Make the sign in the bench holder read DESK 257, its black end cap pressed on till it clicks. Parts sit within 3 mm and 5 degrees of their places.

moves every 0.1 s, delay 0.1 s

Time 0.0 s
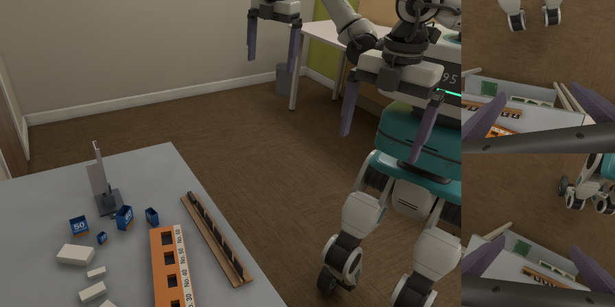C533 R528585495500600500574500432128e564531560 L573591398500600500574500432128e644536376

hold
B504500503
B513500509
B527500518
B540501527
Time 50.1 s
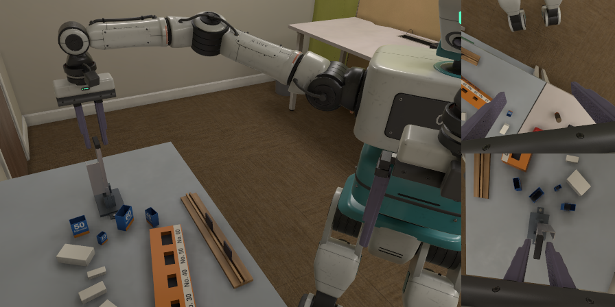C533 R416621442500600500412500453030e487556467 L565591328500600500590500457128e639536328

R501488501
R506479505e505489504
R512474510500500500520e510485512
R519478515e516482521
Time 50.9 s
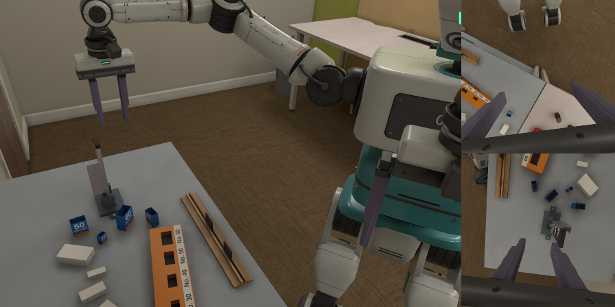C533 R430608454499600500412499453050e500543481 L565591328500600500590500457128e639536328

R520495516
R512497509
R505499504
R501500501
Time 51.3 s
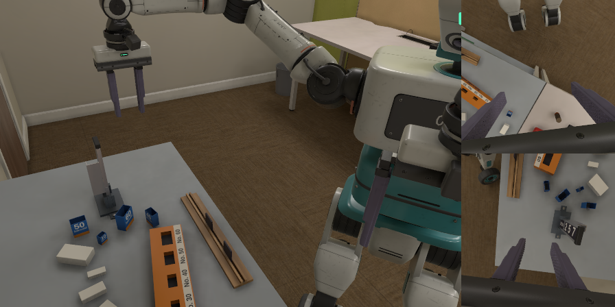C533 R436606458499600500412499453050e506541486 L565591328500600500590500457128e639537328

hold
hold
hold
hold
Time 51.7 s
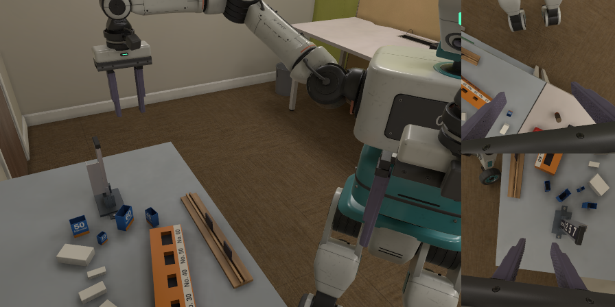C533 R436606459500600500412499453050e506541486 L565591328500600500590500457128e639536328

hold
hold
hold
hold
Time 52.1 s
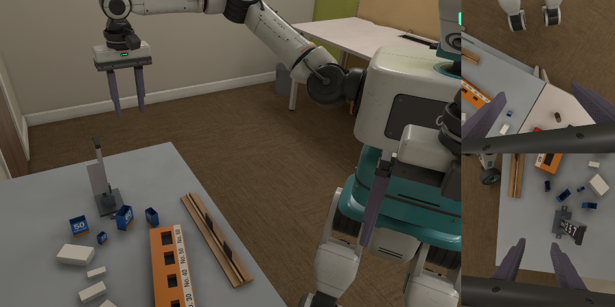C533 R435606459500600500412499453050e506541486 L565591328500600500590500457128e639536328

hold
hold
hold
hold
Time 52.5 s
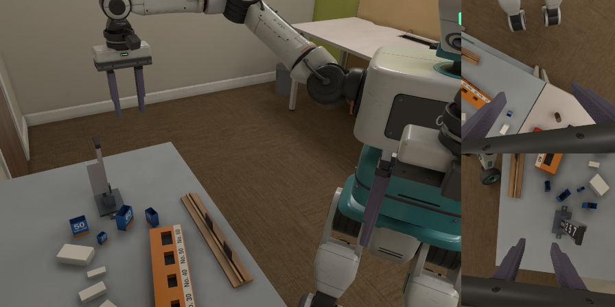C533 R435606459500600500412499453050e506541486 L565591328500600500590500457128e639536328

done
